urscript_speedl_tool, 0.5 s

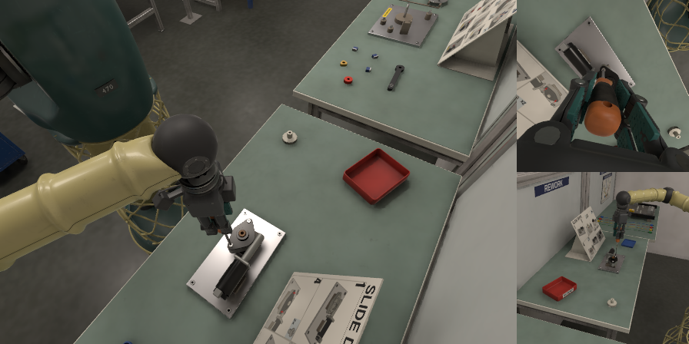R -121 529 249, 0 100 0, -4 0 100, 30. Camera 746, -6 83 56, 100 8 0

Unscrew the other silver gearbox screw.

speedl(in_tool([0.002, 0.002, -0.002, 0.01, -0.01, 1.89]), a=5)
rq_move(207)
